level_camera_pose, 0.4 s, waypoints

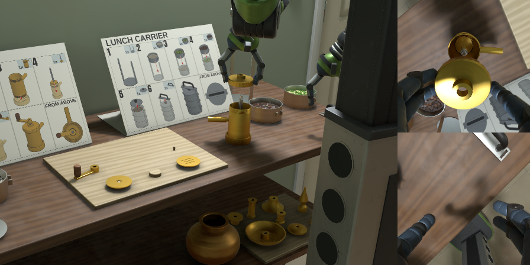R 415 596 1634, 0 100 -1, 99 0 -13, 79, tips 0 -49 146, 12 48 147, -12 48 146. L 141 516 1596, 0 100 0, -100 0 0, 68, tips 0 42 145, 12 -43 146, -12 -43 147. Base. Camera 700, 1 40 92, 100 -4 0
R604649659500600499599500487079t500500500i500500500m500500500 L535629649500600500400500500068t500500500i500500500m500500500 B500500500

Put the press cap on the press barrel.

R604649659500600499599500487080m500500501 L536637640501600500400501500053t500473495i500524497m500524497
